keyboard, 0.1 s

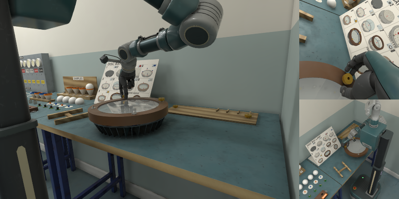R -124 148 817, 0 100 -1, -31 1 95, 33, tips 15 23 124, 24 72 125, 6 70 125, -10 41 60, -22 40 53. Base. Camera 249, -1 21 98, 100 5 0

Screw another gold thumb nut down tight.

> q8 x1 ring 0 0 2 little 0 0 1
